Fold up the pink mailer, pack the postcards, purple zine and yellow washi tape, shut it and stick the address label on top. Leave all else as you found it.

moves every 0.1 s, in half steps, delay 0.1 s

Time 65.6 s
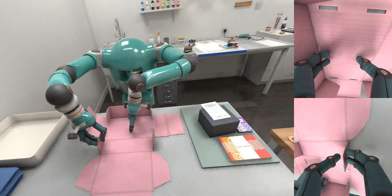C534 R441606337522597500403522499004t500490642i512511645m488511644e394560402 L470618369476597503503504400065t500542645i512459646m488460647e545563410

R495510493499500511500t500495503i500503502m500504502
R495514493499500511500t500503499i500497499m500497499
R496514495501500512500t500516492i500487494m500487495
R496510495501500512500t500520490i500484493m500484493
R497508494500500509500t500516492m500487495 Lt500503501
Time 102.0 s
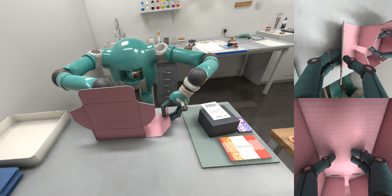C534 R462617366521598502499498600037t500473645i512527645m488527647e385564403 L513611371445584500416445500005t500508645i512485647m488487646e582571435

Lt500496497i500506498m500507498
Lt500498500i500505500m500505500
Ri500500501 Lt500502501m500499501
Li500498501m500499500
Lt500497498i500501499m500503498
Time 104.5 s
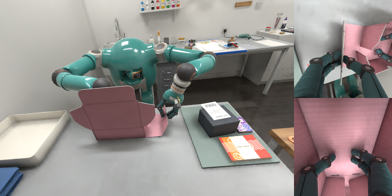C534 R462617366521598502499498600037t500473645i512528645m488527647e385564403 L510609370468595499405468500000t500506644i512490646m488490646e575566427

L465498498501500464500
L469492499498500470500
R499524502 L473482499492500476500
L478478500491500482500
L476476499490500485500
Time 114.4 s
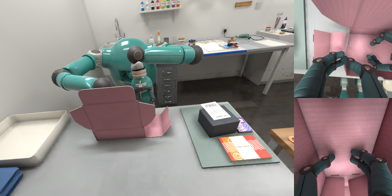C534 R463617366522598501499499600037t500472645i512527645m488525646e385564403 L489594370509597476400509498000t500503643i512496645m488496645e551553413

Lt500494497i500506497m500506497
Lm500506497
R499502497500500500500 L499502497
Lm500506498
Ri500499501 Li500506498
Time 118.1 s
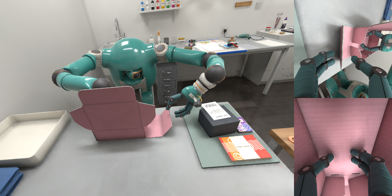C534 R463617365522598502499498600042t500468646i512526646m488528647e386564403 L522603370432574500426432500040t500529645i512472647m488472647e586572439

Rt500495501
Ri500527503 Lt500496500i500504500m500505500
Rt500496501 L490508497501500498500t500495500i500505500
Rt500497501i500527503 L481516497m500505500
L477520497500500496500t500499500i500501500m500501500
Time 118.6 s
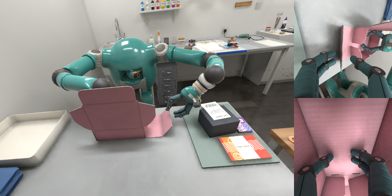C534 R463617365522597502499498600042t500468646i512526646m488528647e386564403 L520604370433574500426433500031t500525645i512476646m488477647e585573439

Rt500498501i500528503 L477520497t500496499i500503499m500504499
L477518497500500496500t500498500i500502500m500502500
Rt500499501 L481518497t500496499i500503499m500503499
Ri500528503 L488512498t500498500i500502500m500502500
Rt500499501 L496506498t500496500i500504500m500504500
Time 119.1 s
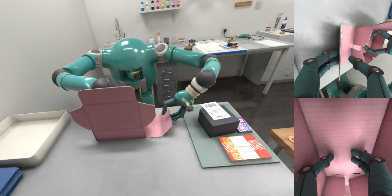C534 R463616365522597502499498600041t500469646i512527646m488528647e386564403 L515609370435576500424435500025t500521645i512479646m488480646e584574437

Rt500500501 L503502499t500497501i500503501
Lt500497501i500504501m500504501
L504500497t500496500i500504500m500504500
Rt500500501 Lt500495500i500505500m500505500
Lt500495500i500505500m500506500
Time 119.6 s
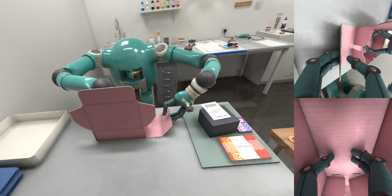C534 R462616365522597502499498600041t500470646i512528646m488528647e386564403 L516609370435576500424435500015t500516645i512484647m488485647e584574437

Rt500501500 L503502499t500495500i500505500m500505500
Lt500495500i500505500m500505500
L503502499t500495500i500505500m500506500
Lt500495500i500505500m500506500
Rt500501500 Lt500495500i500505500m500506500
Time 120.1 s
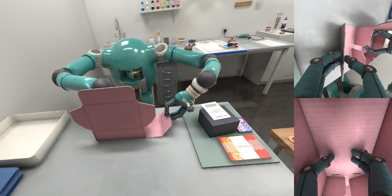C534 R462616365522597502499498600041t500470646i512528646m488528647e386564403 L516609370435576500424435500001t500509646i512491647m488492648e584574437

Lt500499500i500503500m500502499
Rt500502500 L497500496499500497500t500495497i500504498m500505497
Rt500502499 L490496497501500485500t500490495i500506497m500508496
Ri500526503 L482492500501500473500t500487493i500508495m500510495
L476488499502500467500t500488494i500508496
L476490499502500467500m500510496
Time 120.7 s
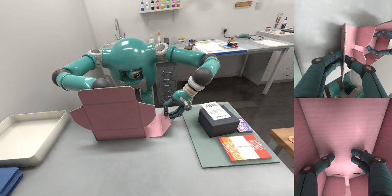C534 R462616365522597502499498600040t500471646i512528646m488528647e386564403 L515608370443582500418443500000t500508645i512492646m488493647e582572435

Rt500501500 L474490498500500466500
L471492499500500466500
L470494498502500467500
L470496498501500469500
L467498498499500472500
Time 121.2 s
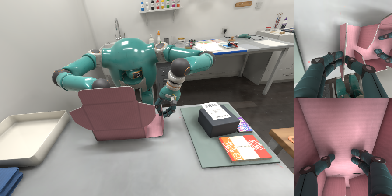C534 R462617365522598503499497600039t500472645i512528646m488528647e386564403 L508605369475597500403475500000t500508645i512492646m488492647e570564423

L467498498496498478500
L469490499490498477500
L470482500486500475500
L468476501484500478500
Rt500500501 L463472501485498485500
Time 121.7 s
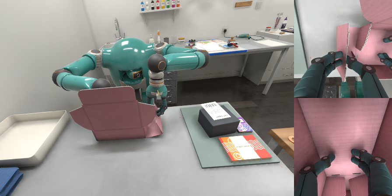C534 R462617365522598503499497600039t500472645i512528646m488528647e386564403 L501602370499600492400499500000t500509646i512492646m488492647e560559416

L462472500487498491500
L455468499485500494500i500508497m500513494
Rt500499500 L452470497484500496500
Ri500518503 L457482500487500495500t500495497i500505498m500508496
R498532504499500502500t500498500i500512502 L476494499t500495498i500505498m500506498
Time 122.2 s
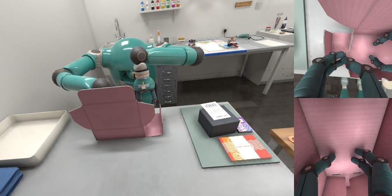C534 R462616366522597504499496600045t500473646i512541648m488528647e386564403 L490595370508597478400508498000t500503643i512495645m488496645e551554413

Ri500506502 Lt500494498
R497532501i500500502 Lt500494497
Rt500498500i500495501 Lt500493497i500506498m500507497
Ri500491501
Rt500497501i500487501 Lt500496499i500504499m500505498
Ri500485501 Lt500501501i500499500m500501500
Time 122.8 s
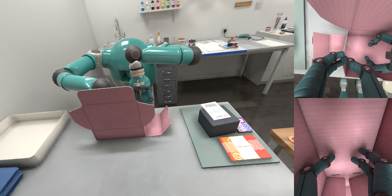C534 R462617366521598505499495600049t500471645i512547648m488528647e386564403 L488594370509597476400509498000t500503643i512496645m488496646e550554412

Ri500482500
Ri500478500 Li500501500
Ri500475499 Li500501500
Ri500472498
Ri500469497
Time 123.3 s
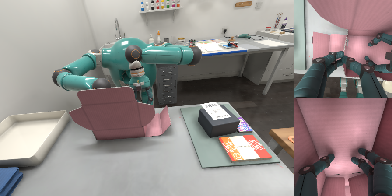C534 R462616367521598504499496600050t500470645i512546648m488528647e386564403 L488594370509597476400509498000t500504644i512495646m488496646e550554412

Rt500500501i500466495 L503494495499500502500t500502500i500499500m500500499
Rt500501501i500466495e496514500 L505476494501500503500t500511502i500490501m500491501e505474507
Ri500468494 L512470495503500508500t500519501i500482501m500484500e518466514
Rt500500501i500478494 L522478496507502517500t500522501i500481501m500478501e536480521
Ri500492498 L533490497509504523500t500516500i500485500m500483500e551498527
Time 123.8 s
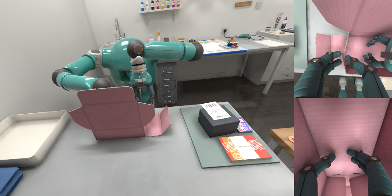C534 R462617366522598502499498600030t500473645i512513644m488528647e386564403 L490589370504597477400504498014t500517646i512484647m488486647e552550414

Rt500496502i500512503 L539496498509502525500m500489500
Ri500518504 L539492495509502525500
Rt500495503i500517504 L537494494509504525500i500498500
Rt500494502i500515503 L536496496509504525500
Rt500493503i500516504 L538494497509502525500
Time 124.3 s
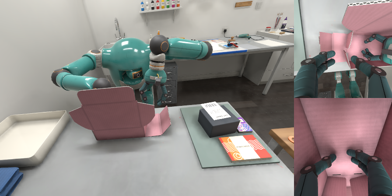C534 R462617365522598500499500600031t500475645i512517644m488528647e385564403 L500587370481597486402481500039t500529646i512473647m488472647e566552421

Ri500516504 L539494495508502527500
Rt500492503i500517504 L539496495508504527500
Ri500518504 L538498497509504525500
Rt500491502i500518504 L536498496510504523500
Ri500519504 L534504495509502523500
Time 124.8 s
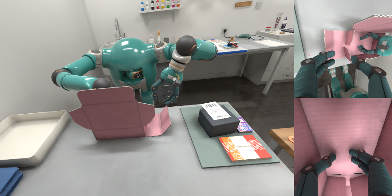C534 R462617366522598501499499600034t500474645i512523645m488528647e385564403 L510585370457590495410457501039t500529646i512473647m488472647e576556429

Rt500490502i500519504 L530516495507502517500
Ri500520504 L524530497505502512500
Rt500490502i500521504 L517546498503500506500
Rt500489502i500522504 L515556497501500503500
Ri500522504 L513562498
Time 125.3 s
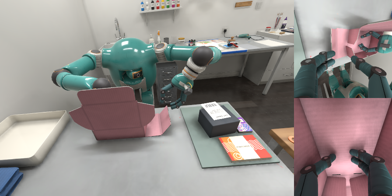C534 R462617366522598502499499600035t500474645i512524645m488528647e385564403 L517594370446584500416446500039t500529646i512473647m488472647e581563434

Ri500523504 L508550497
Rt500489502i500524504 L504526497
Rt500488502
Ri500524504
hold
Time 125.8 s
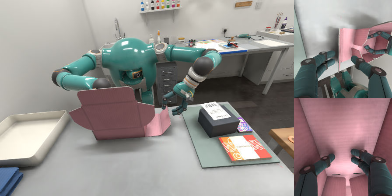C534 R462617366522598502499498600039t500471645i512527646m488528647e386564403 L518600370447584499416447500039t500529646i512473647m488472647e582565435

hold
Rt500493501
L501490498502498501500t500505500i500494500m500495500
L499460502503490499500
Rt500494502i500520504 L492446507505476498500t500505500
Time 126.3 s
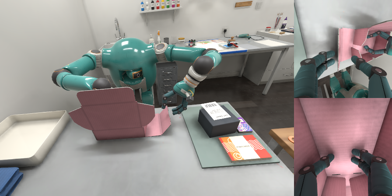C534 R462617366521598503499498600042t500469646i512529646m488528647e386564403 L518598370446584499416446498043t500531646i512471647m488470647e582565435

L480470517511458497500
Rt500495502i500519504 L472502524514446496500
Rt500495501 L468512526514440494500m500499500
Rt500495501i500518503 L466512525514438494500
L465510524514438494500
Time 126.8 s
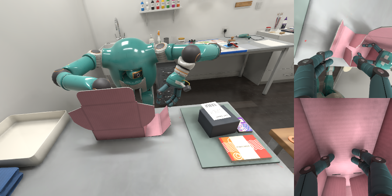C534 R462616366521598503499497600042t500470646i512530647m488528647e386564403 L511594376455588483426453451050t500534646i512467647m488467647e586558440

Rt500496500 L466510525516438495500
Ri500517503 L467512524515438497500
Rt500497500 L466512523515438497500
Ri500517503 L465510524516438495500
Ri500516503 L467512524514440494500
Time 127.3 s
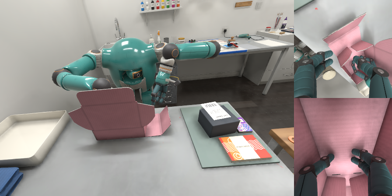C534 R462616366521598503499497600042t500470646i512529647m488528647e386564403 L502596383470592474461463416050t500534646i512467647m488467647e583556437

Rt500498500 L469516520514442494500
L472526515512450495500
Rt500499500 L478542507508466497500
L487558500505480498500e484516483
Ri500515503 L492572494503490499500
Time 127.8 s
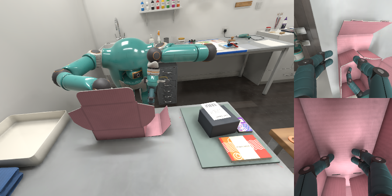C534 R462616366521598503499497600042t500469645i512529647m488528647e386564403 L495605387486596474500474404050t500534646i512467647m488467647e574557426

Rt500500501 L486566488t500499500i500501500m500501500
L473542486502500501500t500494499i500505499m500505499
L460516486t500499500i500501500m500501500
Rt500501500i500514503 L455504487t500493499i500505499m500505499
Ri500513503 L456500493t500490498i500508499m500508499
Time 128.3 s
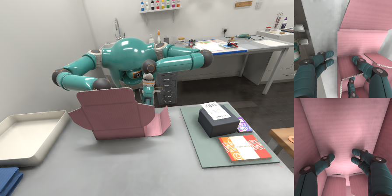C534 R462616366521598503499497600041t500470646i512530647m488528647e386564403 L488615385487596474501474403044t500531645i512469646m488469646e569562422

L463500497t500485496i500512498m500512498
Ri500512503 L470500502t500486496i500512498m500512498
L473500504t500488497i500510498m500510498
L478500504t500494499i500506499m500506499
Ri500511504 L483498502t500499501i500503500m500502500
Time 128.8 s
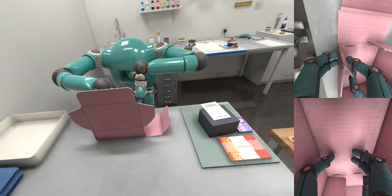C534 R462616366521598503499497600041t500470646i512530647m488528647e386564403 L479614385487596474501474403015t500515642i512482644m488483644e561563416

L488498501t500499501i500504500m500504500
L494500499t500497500i500504500
Ri500510504 L496500500t500495499m500504500
Rt500502500i500510503 L496500500i500504499
L496500500i500504499m500504499
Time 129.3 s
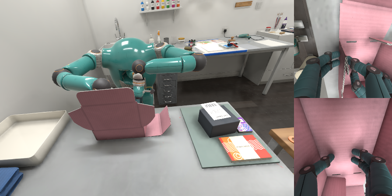C534 R462616366521598503499497600041t500470646i512529647m488528647e386564403 L477614386486596474501474403008t500512642i512486645m488486645e558563415

Ri500510503 L496498498t500497500i500505499m500504499
Ri500509503 L496498498m500504499
L496498498t500495499i500505499m500505499
Rt500503500 L496498500t500494497i500506498m500506498
Ri500508503 L496498500t500493497i500507498m500506498
Rt500503500 L494498499
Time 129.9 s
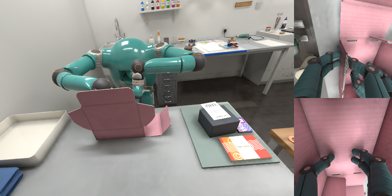C534 R462616366521598503499497600041t500470646i512530647m488528647e386564403 L476613387487596474502474403005t500511643i512488645m488488645e558563415

Rt500503499 Lt500491497i500508498m500507498
Ri500507503 Lt500491496
Lt500490496i500508497m500508498
Ri500507503 Li500509497
Lm500508497
Ri500507503 Lt500489496
Rt500501500
Ri500506503
hold
Rt500500501
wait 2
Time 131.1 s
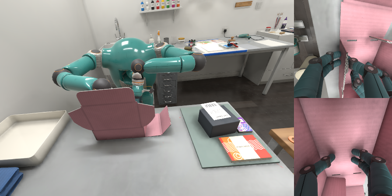C534 R462617366521598504499496600039t500472645i512529647m488528647e386564403 L476613387487596474502474403004t500510644i512488646m488489645e557563415

L495498497t500493497i500506498m500505498
Ri500505502 L496498495t500499500i500501500m500501500
Rt500499500 L495496493t500501500i500499500m500499500
L496494491
L497488492t500502499i500499499m500499499
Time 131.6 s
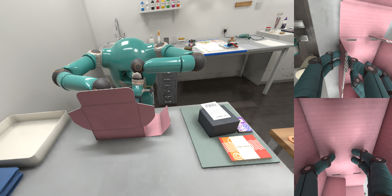C534 R462617366521598503499497600039t500472645i512529646m488528647e386564403 L476612386486596474501474403009t500512644i512485647m488486646e557563415

L499476493t500503500i500499499m500499499
Rt500499501 L501454494t500512500i500491499m500491499
Ri500504503 L504438493498504499500t500518501i500486500m500485500e504460505
Rt500498501 L515440490497516501500t500519500i500485499m500484500
L526450489495530502500t500509501i500492501m500492501
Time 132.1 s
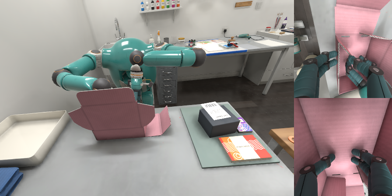C534 R462617366522598503499497600039t500472645i512529646m488528647e386564403 L476601385486595474498473404032t500525645i512475646m488476646e557557415

L541466483491544504500t500501500i500499500m500499500
L550480479488554505500m500502501
L554486479488560505500
L554486479486562504500t500499500
Rt500498501 L553486476486560504500
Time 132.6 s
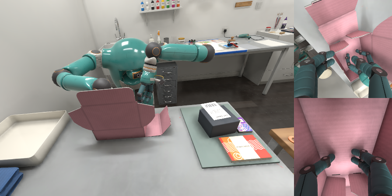C534 R462617366521598503499497600039t500472645i512528646m488528647e386564403 L490592380468592476452462421041t500529645i512471646m488472647e573557426

Ri500504504 L554486474486560504500
L554486474486562504500
L553486476486562504500e520502522
Ri500504503 L553486476486562504500
L551488475486560504500
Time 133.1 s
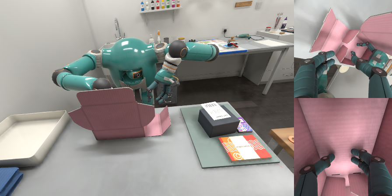C534 R462616366521598504499497600040t500471646i512528647m488528647e386564403 L504587375453587487420452464040t500529645i512472646m488472647e581559433

L548498478489554503500
L542508481489546503500
L532526485492532503500
L523544490496518500500
L517558493498508499500
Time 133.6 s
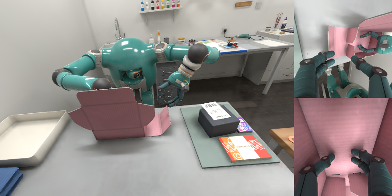C534 R462616366521598504499497600040t500471646i512528647m488528647e386564403 L514590371448586498415448497040t500529645i512472646m488472647e581562433

L514560496
Ri500505502 L508538497
L504514497
hold
hold
L493514496t500497500i500504500m500505499
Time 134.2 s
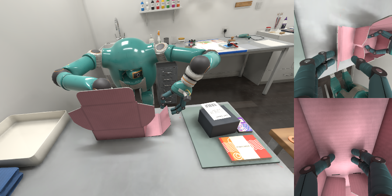C534 R462616366521598503499497600039t500471645i512528646m488528647e386564403 L516600371449586499414449499040t500529645i512472646m488472647e582567435

L488526498t500496500m500506499
L486530497t500496500i500504500
L486530497t500496500i500504500m500504500
L486530497t500499500i500501500m500501500
L488528496t500493498i500505499m500505499
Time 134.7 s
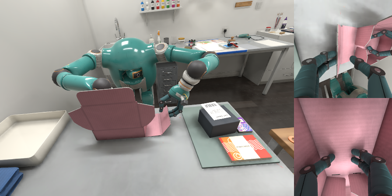C534 R462616366521598503499497600039t500471645i512528646m488528647e386564403 L513606371449586499414449499030t500524645i512476646m488478646e582570434

L493518496t500498500i500502500m500501500
Rt500497501 Lt500496499i500503499m500503499
L499502497t500501501i500500501m500499501
Lt500498500i500502500m500502500
Lt500493498i500506499m500506499
Ri500504503 L502502496t500486495i500511496m500512496
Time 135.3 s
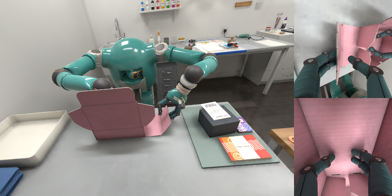C534 R462616366521598503499497600039t500471645i512528646m488528647e386564403 L512609371449586499414449499025t500521645i512479646m488480646e581571434

Lt500485494i500512496m500512496
Lt500489496i500510497m500510497
Lt500493498m500507498
Li500505499m500506499
Lt500494499i500506499m500507499
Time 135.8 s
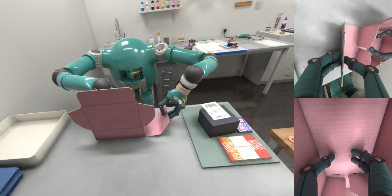C534 R462616366521598503499497600040t500471645i512528646m488528647e386564403 L512609371449586499414449499000t500507640i512490643m488490643e581571434

Lt500494498m500507498
L501502498t500493498i500507499m500508498
Lt500492497i500508498m500509497
L502504496
Lt500491496i500508497m500509497
Lt500490496i500508497
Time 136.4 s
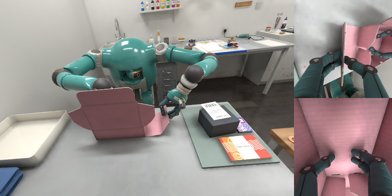C534 R462616366521598503499497600040t500471645i512528647m488528647e386564403 L512609371449586499414449499000t500507642i512491645m488491645e582571434

L502502496m500510496
Li500509496
L502502496
hold
L499502497501500498500
